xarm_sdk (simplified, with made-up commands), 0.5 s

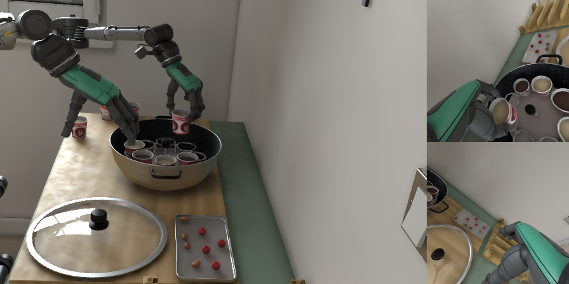R 465 -384 322, 0 0 -100, 100 0 0, 96, tips 15 -12 123, 21 106 124, 4 106 125, -13 107 122, -28 104 102. L 643 70 182, -2 0 -100, -82 57 2, 46, tips 15 -15 125, 24 -76 126, 6 -76 126, -10 -41 61, -22 -41 55. Base. Camera 557 -1308 744, 12 90 -42, 99 -9 9
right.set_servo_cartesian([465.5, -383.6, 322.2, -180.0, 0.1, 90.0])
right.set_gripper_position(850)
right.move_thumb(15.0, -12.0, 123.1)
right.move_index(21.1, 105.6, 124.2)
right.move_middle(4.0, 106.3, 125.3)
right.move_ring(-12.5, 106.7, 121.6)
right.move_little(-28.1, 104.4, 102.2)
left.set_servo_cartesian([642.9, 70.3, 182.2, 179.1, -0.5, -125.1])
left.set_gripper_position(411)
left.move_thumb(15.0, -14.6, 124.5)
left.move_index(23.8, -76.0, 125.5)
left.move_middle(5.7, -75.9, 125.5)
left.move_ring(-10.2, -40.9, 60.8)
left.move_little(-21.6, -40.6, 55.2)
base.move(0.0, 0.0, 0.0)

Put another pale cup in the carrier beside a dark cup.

right.set_servo_cartesian([465.4, -383.7, 322.1, -180.0, 0.0, 90.0])
right.move_thumb(14.9, -12.0, 123.1)
left.set_servo_cartesian([683.7, 34.5, 159.5, 179.7, -0.1, -125.1])
left.set_gripper_position(281)
left.move_thumb(15.1, -18.4, 124.2)
left.move_index(23.6, -73.6, 125.2)
left.move_middle(5.8, -73.9, 125.2)
left.move_ring(-9.9, -40.7, 61.3)
left.move_little(-21.3, -40.6, 55.3)
